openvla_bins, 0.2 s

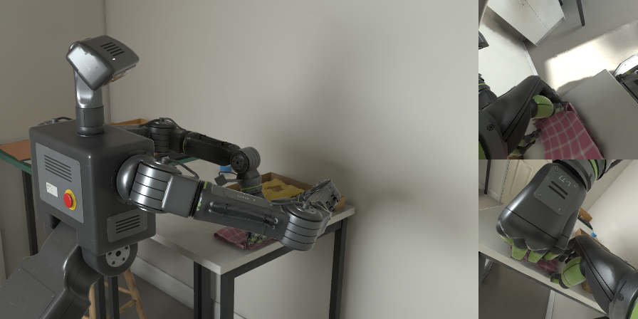R 91 205 1724, -29 84 45, -66 -52 55, 31, tips 15 24 125, 21 69 125, 4 69 126, -13 71 122, -28 72 109. L 30 221 1658, -23 83 50, -67 -51 54, 0, tips 13 -44 125, 20 -50 125, 4 -48 126, -12 -47 121, -27 -49 109. Base. Camera 753, 2 -95 -31

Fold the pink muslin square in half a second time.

126 128 130 128 128 128 82 128 128 128 128 128 128 128 128 128 128 128 128 128 128 128 128 128 128 128 128 128 0 128 127 128 128 128 128 128 128 128 128 128 128 128 128 128 128 128 128
